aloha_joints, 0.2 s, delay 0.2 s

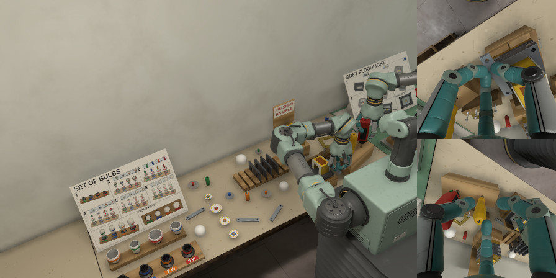R joints 128 56 -116 123 -101 102 119, 391 -280 246, 0 0 -100, 0 100 0, 38, tips 0 -27 146, 23 13 146, -23 14 146. L joints 94 -7 -97 92 -117 99 158, 392 -135 115, 0 0 -100, 0 100 0, 3, tips 0 16 145, 5 -4 144, -4 -4 145. Torso joints 346. Base. Camera -520 794 1344, 72 -28 -63, -44 -89 -12
[1.637, -0.117, -1.697, 1.614, -2.043, 1.720, 2.764, 0.02, 0.000, 0.016, 0.145, 0.005, -0.004, 0.144, -0.004, -0.004, 0.145, 2.239, 0.982, -2.032, 2.139, -1.766, 1.783, 2.077, 0.26, 0.000, -0.027, 0.146, 0.023, 0.013, 0.146, -0.023, 0.014, 0.146, 0.346, 0.000, 0.000, 0.000]

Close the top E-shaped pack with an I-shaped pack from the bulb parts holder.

[1.602, -0.104, -1.722, 1.630, -2.071, 1.696, 2.782, 0.23, 0.000, -0.011, 0.127, -0.026, 0.015, 0.113, 0.027, 0.016, 0.112, 2.239, 0.982, -2.033, 2.139, -1.766, 1.783, 2.077, 0.26, 0.000, -0.027, 0.146, 0.023, 0.013, 0.146, -0.023, 0.014, 0.146, 0.346, 0.000, 0.000, 0.000]
